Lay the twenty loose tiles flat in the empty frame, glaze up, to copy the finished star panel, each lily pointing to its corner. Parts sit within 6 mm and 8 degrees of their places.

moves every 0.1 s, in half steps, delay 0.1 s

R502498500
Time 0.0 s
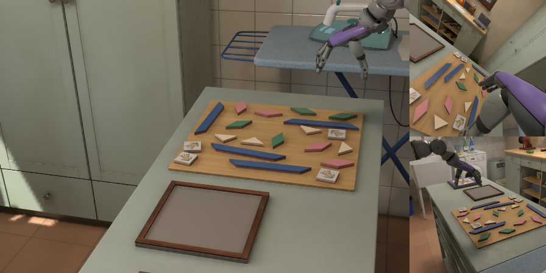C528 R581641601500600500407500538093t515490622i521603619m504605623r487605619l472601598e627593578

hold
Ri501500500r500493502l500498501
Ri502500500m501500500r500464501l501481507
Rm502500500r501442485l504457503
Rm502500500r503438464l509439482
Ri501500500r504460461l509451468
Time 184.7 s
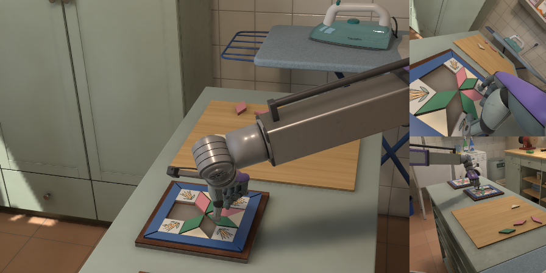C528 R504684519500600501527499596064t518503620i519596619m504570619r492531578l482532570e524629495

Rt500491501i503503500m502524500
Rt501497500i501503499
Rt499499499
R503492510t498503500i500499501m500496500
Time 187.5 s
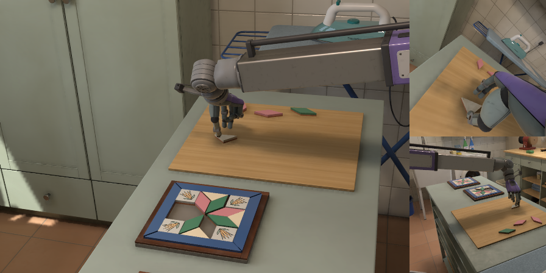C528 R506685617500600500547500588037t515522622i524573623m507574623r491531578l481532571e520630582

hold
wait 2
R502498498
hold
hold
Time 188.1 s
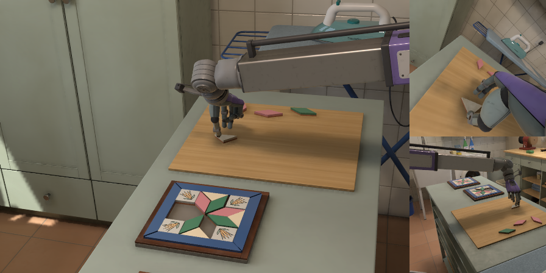C528 R506686616500600500547500588037t515522622i524573623m507574623r491531578l481532571e520630581

hold
R502504500
R502512498
R502524498
R502528500
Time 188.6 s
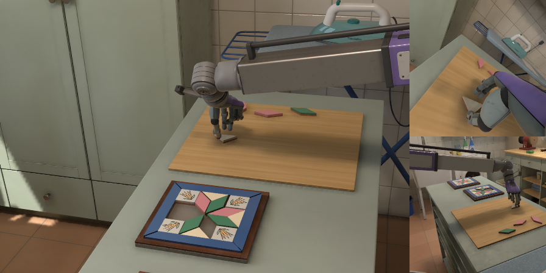C528 R506688616500600500547500588037t515522622i524573623m507574623r491531578l481532571e519632581

R502522500
hold
hold
Rt500501500i500499500m500498500
Rt500505500i500495500m500495500
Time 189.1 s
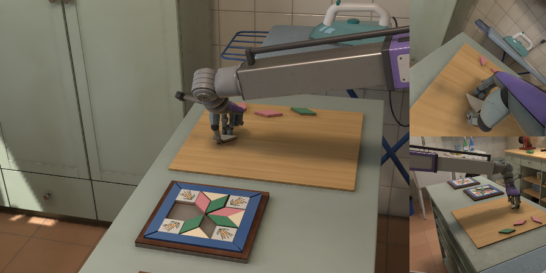C528 R506691616500600500547500588036t515522622i524573623m507573623r491531578l481532571e519635581

Rt500508500i500492500m500492500
Rt500510500i500495500m500495500
Rt500504500i500495500m500495500
Rt500501499i500499499m500498499l501500500
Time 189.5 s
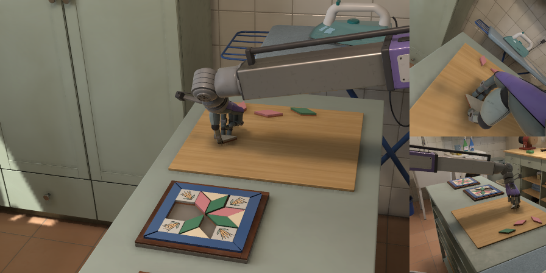C528 R506691616500600500547500588025t515527622i524566623m507568623r491531578l481532571e519635581

Rt500504498i500498499m499496498r500499496l501500497
Rl502499496
Rt500506499i500498500m500496499r500499496
Rt500504500i500499501m500497500r500499496l501499496
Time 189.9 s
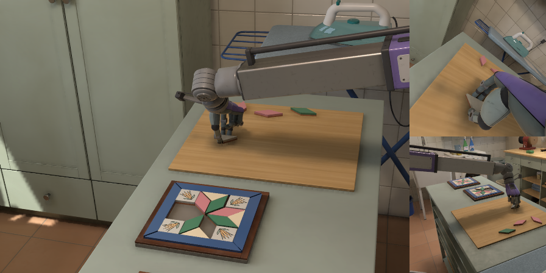C528 R506691616500600500547500588023t515527621i524565622m506567622r491530575l482531567e519635581

Rr500499496l501500497
Rt500504499r500499496
Rr500500497
hold
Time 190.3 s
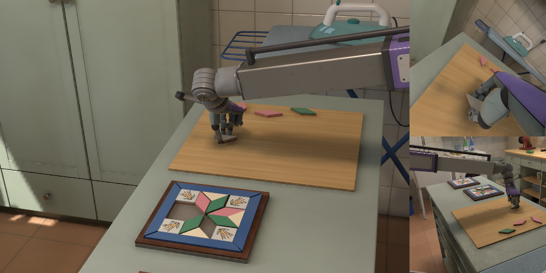C528 R506691616500600500547500588023t515527622i524564623m506567623r491529572l483531563e519635581

R502492500t500506499i500498500m500495499r500500498
R502478500
R501468494500498500500r500500498
R498464482500492498500
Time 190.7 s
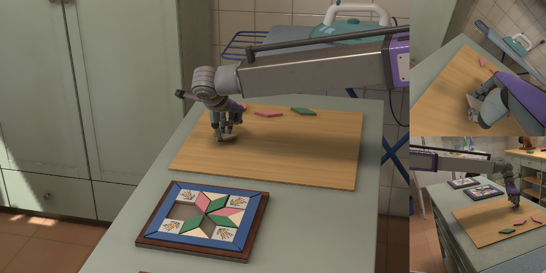C528 R506688616500600500546500589023t515527622i524564623m506567624r492529571l483531563e519632581

R488466460502480498500
R479468437504466498500
R473476414506456499500
R469488400508448499500
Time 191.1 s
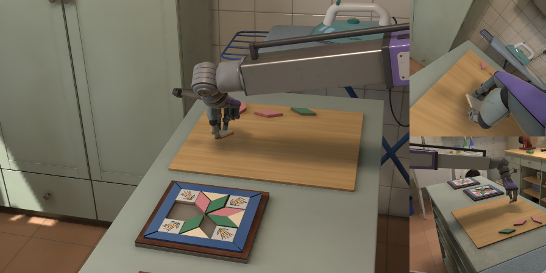C528 R502682605501600503528497596023t515527622i524564623m506567624r492530571l483531563e521628568

R466496395508446499500
R464498391508444499500m500495498l501500500
R466498390508444501500t499507498i499498499r500500497
R468498392508444503500
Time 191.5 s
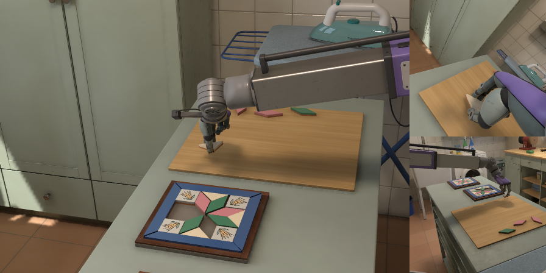C528 R495682584500600509490491599022t515527622i524563623m506566623r492530571l483531563e526629548

R468498392508444503500l501500500
R468498394507444505500t500507498l501500500
R468498392506444505500r500500497
R468498392506444505500
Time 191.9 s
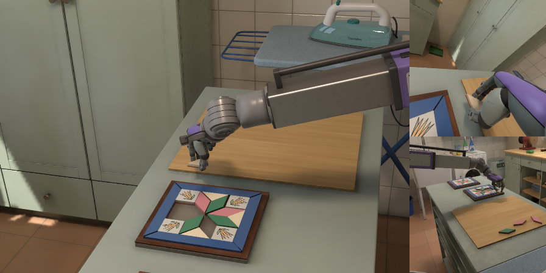C528 R488682562494599514454485588022t515528622i523563622m506567623r492529569l483531562e532630531

R468498394505444507500
R468498396505444509500
R469504400505446507500
R472514408503450506500
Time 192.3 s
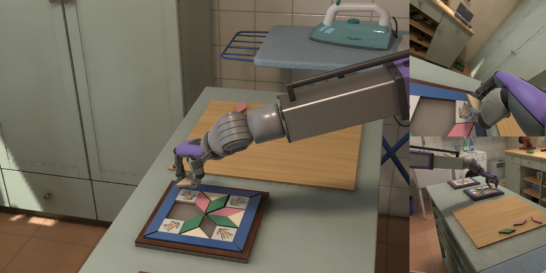C528 R481682541485598515426479564022t515528622i523563622m506567623r492529569l483531561e536632520

R478520427501460506500
R486516450499472506500
R491510471500484504500
hold
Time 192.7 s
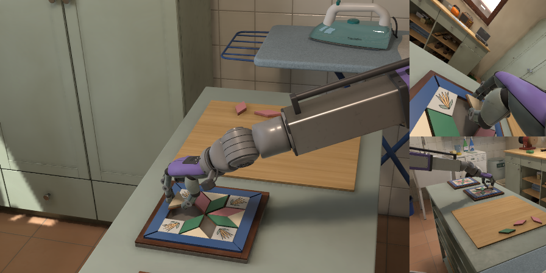C528 R478685530479597512415476547022t515528622i523563622m506567623r492529569l483531561e538636515

Rt501505498i500499500r499500499
hold
R502496502498498500500t501505499r499500500l500500502
Ri500499500
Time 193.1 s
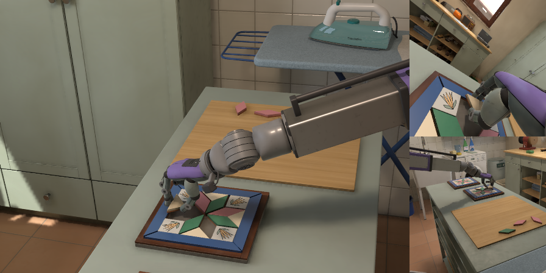C528 R477686529479597512415476546022t515527622i523564623m506566623r492529569l483531562e538636515

hold
R502500500
R502502500502500500500
R502506500504498500500
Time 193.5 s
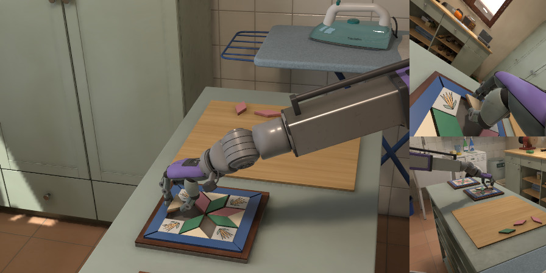C528 R477686529479597512414476546023t516527622i523564623m506566623r491529570l482531562e538636515

R502512500
R502516500
R502512500
R500504502
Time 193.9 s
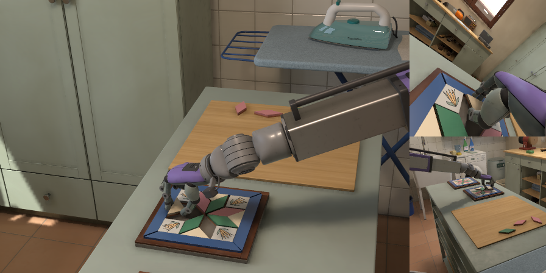C528 R477689529479597513414475545023t516527622i523564623m506566623r491529570l482531562e538639515

hold
Rt499504499m500497499r500500499
Rt500501500i500499500m500499500r500500499
R502496500t500499500i500501500m500501500r500500499l500500499
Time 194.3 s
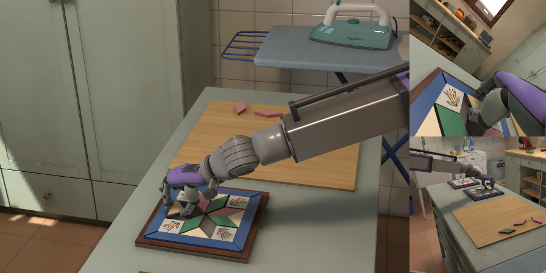C528 R477689529479597513414475545023t515527622i524564623m507567623r492529570l482531562e537639515

Rr499500500l499500500
Rt500499500i500502500m500501500r499500500l500500501
Rt500499500m500501500r500500501l500500501
Rt500496500i500506500m500504500r500501503l501500503
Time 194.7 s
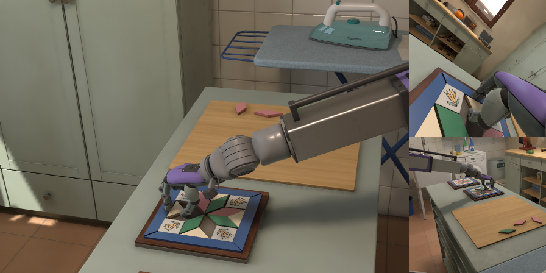C528 R477689529479597513414475545026t515526622i524565623m507568623r491529571l481531563e537639515

Rt500497500i500506500m500504500l501500504
Rr500501503l501500505
Rr500501503
Rr500501503l500501502
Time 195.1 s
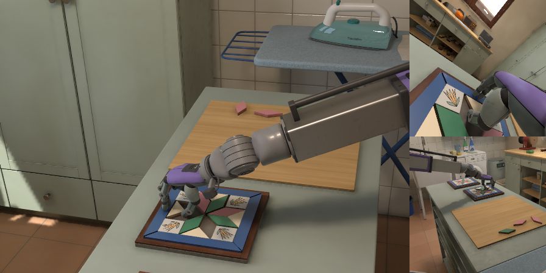C528 R477689529479597513414475545033t515524622i524571623m507572623r491531576l482531567e537639515

Rl500501502
R496498504
R485498506l500501501
R481498508
hold
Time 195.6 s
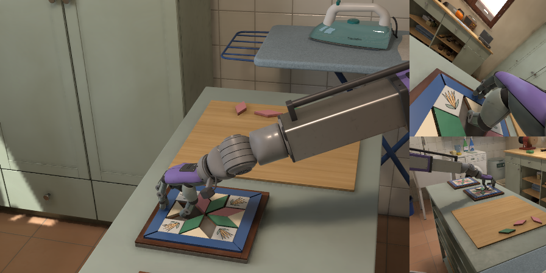C528 R475689530479597513414476544034t515522622i524571623m507572623r491531577l482532568e535639516

R500498502
R506496501t500501500
R506490501496500496500
R502482502490500485500
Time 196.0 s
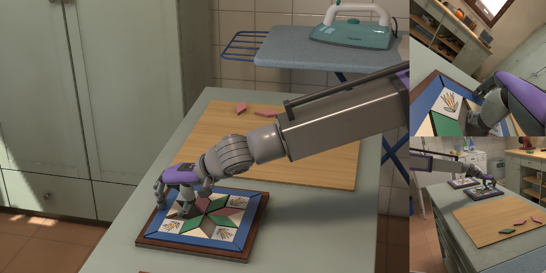C528 R475688530480597512414477545034t515523622i524571623m507572623r491531577l482532569e535638516

R500476504485500474500l501500501
R498476504481500470500l501501502
R498478502485500474500r500500501
R500486502
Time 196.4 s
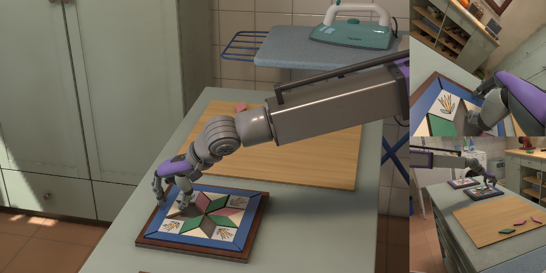C528 R475685530498600502411497546034t515523622i524571623m507572623r491531578l482532569e527629520

Rl500500501
hold
Rl500500501
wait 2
Ri500502500
Rt500493501i499510500m499492496
Rt499481502i496521499m498481487
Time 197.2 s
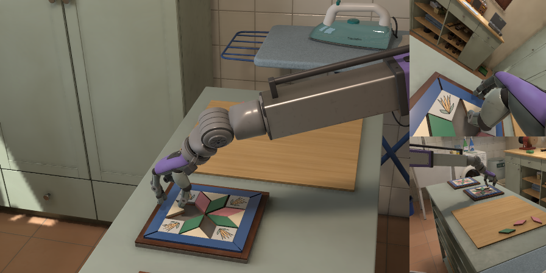C528 R475684530500600501411499546034t515523622i524572623m507572623r491531579l482532570e526628521

Rt500472501i495527497m499470475
Rt500477499i495522495m501476472
Rt500484498i495513496m501485481
Rt500492498i497505498m501494490
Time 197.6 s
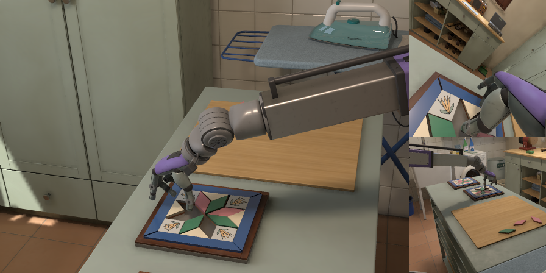C528 R475684530500600501411499546060t515496623i518601620m506541597r491531579l482532570e526628521

Rm500496493
hold
R507498509t500503500i499497501m500499496
R515498526500504500500t500507500i499494502
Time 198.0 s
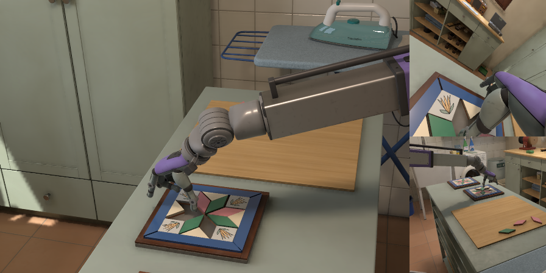C528 R475684530500600501411499546064t515490622i516603619m506536588r491531579l482532570e526628521

R529500550500510500500t500510500i499491503
R542500573500516500500t500511500i500490503
R552502590500520500500t500509497i500490498
R559502603500522500500t500511489i500490491
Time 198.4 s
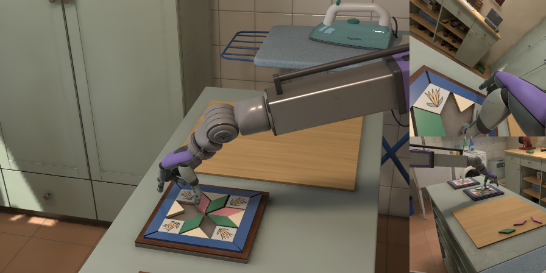C528 R481685541500600501415499553048t515502622i515593621m506536587r491531579l482532570e532629530

R563504606500524500500t500510487i500490486
R562502608500524500500t501509488i502490486
R562502608500524500500t501506494i501496493
R562500610500524500500t501506496i501496496
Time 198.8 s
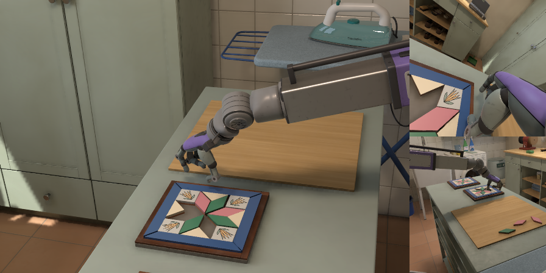C528 R492686562499600500424499566029t516514609i516579608m506536587r491531579l482532570e541629545

R564500610500524500500t500501499i499500500
R564498610500524498500t500503499i500497499m500499498r500499497l501500499
R564498610502524498500t500501499i500500499m500500501r500500499l500500501
R560498607502524500500t500501500i500501500m500500501
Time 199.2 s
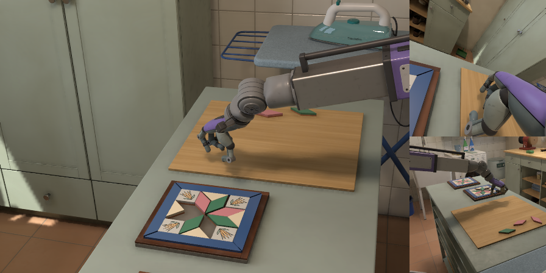C528 R504686583500600500436500577024t516518606i516578606m506536586r491531578l482532570e549629560

R562498610502524500500t500504499i500497499m500500499r500500498l501500500
R562498610500524500500t500501500i500498500m500501500r500499500l501501501
R562498610500524498500t500502500i500497499m500500499r500500499l501500500
R562498610500524498500t500499500i500499500m500500501r500500501l500501501
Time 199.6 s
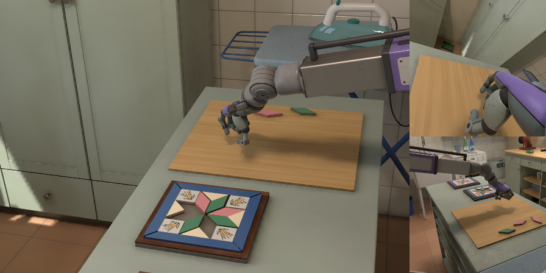C528 R516686605499600500449500586021t516521606i516576605m506536586r491531578l482532570e556629576

R562498608502524500500
R562498608502524500500
R562498608502524500500r500500499
R562498610502524498500r500500499
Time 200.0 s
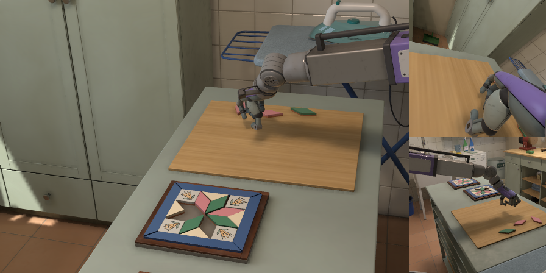C528 R527686626500600500464500593021t516520606i516576605m506536587r491531579l482533571e563629592

R559504603502522500500
R552516592500520500500
R544522573500516500500
R532518554502512498500
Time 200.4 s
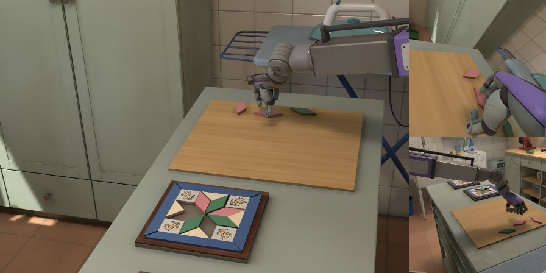C528 R538688646499600499478501598021t516520606i516576605m506536587r491532578l482533570e568632607

R518510532502508498500
hold
hold
R502498498
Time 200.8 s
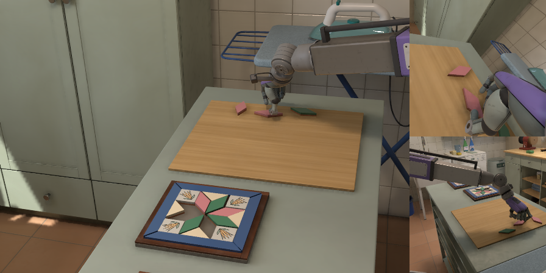C528 R541690652500600500482500598021t516520606i516576605m506536587r491532578l482533570e568633610

hold
hold
R500504500
R500512500
R502520498500500502500
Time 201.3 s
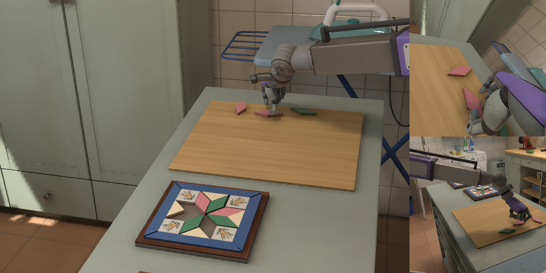C528 R541691652500600500482500598021t516520606i516576605m506536587r491532578l482533570e568634610

R502524498
hold
R502506500
hold
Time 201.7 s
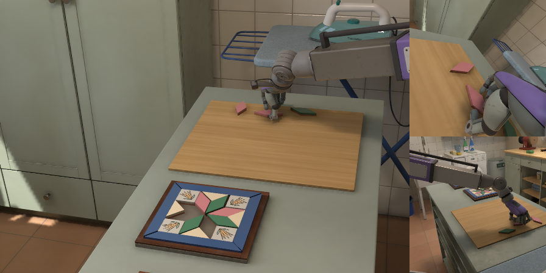C528 R541695652500600500482500598021t516520606i516576605m506536587r491532578l482533570e569637610

Rt501503499i501496500
Rt501506498i501493500
Rt501509499i500495500
Rt500504499i500495500
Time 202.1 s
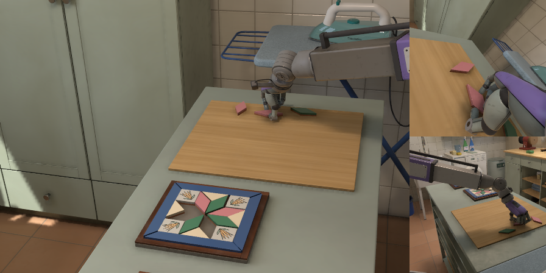C528 R541695652500600500482500598013t517525604i517571606m506536587r491532578l482533570e569637610

Rt500498500i500499500
Rt500499499i501496498m500500499r500499498l501500499
Rt500502499i501495498m500498496r500499496l501499496
Rl502499496
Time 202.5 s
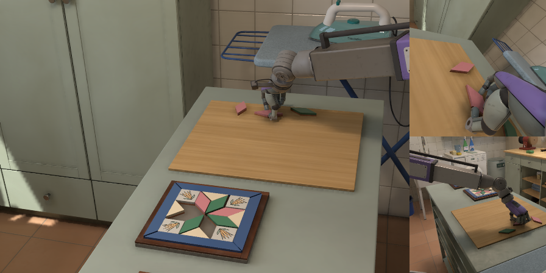C528 R541695652500600500482500598013t517524604i518569605m506536585r491531577l482532569e569637610

Rt500505499i500496499m500498496r500499496l502499496
Rm500498496r500499496l502500496
Rm500498496r500499496l501499496
Ri501495498m501499496r500499496l501499496
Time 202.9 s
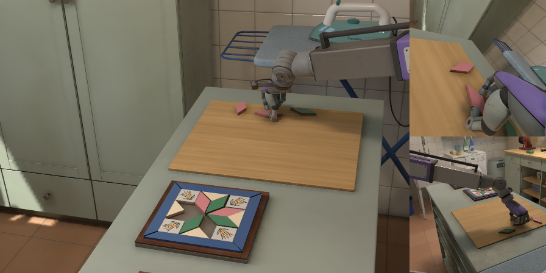C528 R541695652500600500482500598011t517525604i517569605m506533580r492530573l483531563e569637610

Rm501499496r500499496l500500497
R500496500
R500486500m500500497r500499496l500500498
R500474498
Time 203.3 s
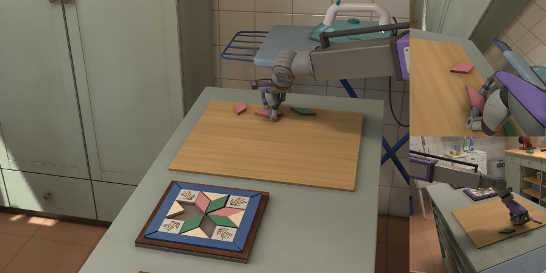C528 R541694652500600500482500598010t517525605i518568605m507532576r492529569l483531560e568637610

R497466488500498500500
R489466473m500500497r500500497
R478472449500496500500
R466480428500494500500
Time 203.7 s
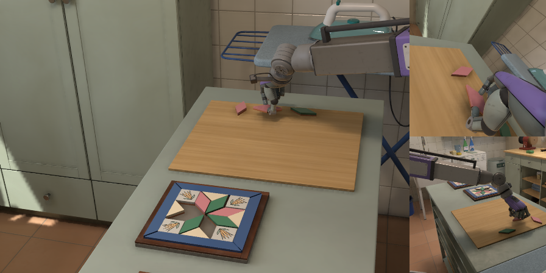C528 R539688647500600500481500598010t517525605i518568605m507532573r492528567l483531558e567631605

R460488411500494500500
R453494400500492500500
R452498394500492500500
R454500394498492500500
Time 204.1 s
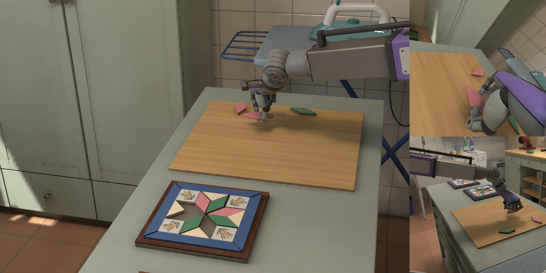C528 R530687628500600501476499597010t517525605i518568605m507532572r492528567l483531558e561630589

R453498396498492500500
R451498396498492502500
R451498396500492502500
R451498396500492502500
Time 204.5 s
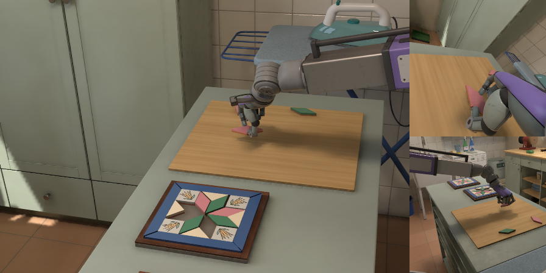C528 R521687607499600501471499596010t517525605i518568605m507532572r492528567l483531558e555630572

R451498396498492500500
R451498396498492500500
R453498398498492500500
R453498396498492502500t501504498i501496499r500501498
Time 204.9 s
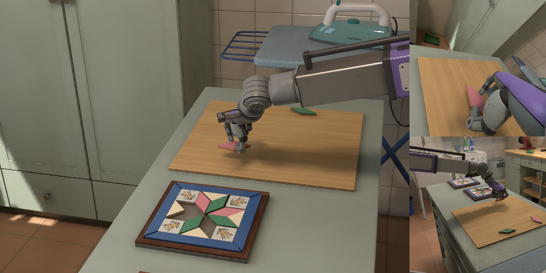C528 R511687586500600501466499594010t517525605i518568605m507532572r492528567l483531558e548630555

R453498396498492502500
R453498396500492500500
R453498398500492500500
R451498398498492500500
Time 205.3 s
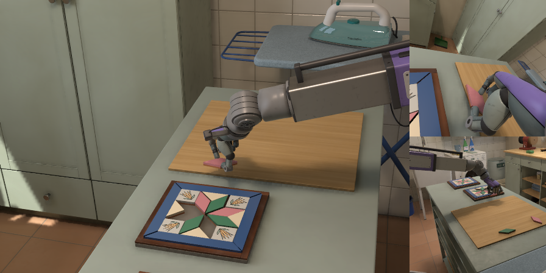C528 R502687565499600501461499592010t518525605i518569605m507532572r492529566l483531558e540630538

R451498396498494502500
R453498396498492502500
R453496398498492500500
R455498400498492500500
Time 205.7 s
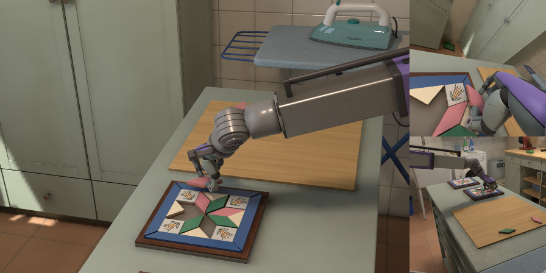C528 R492687545499600500457500590010t518525605i518569605m507532572r492529566l483531558e532631521

R456506406500494502500
R463516419500494502500
R473518439
R484512460498496500500
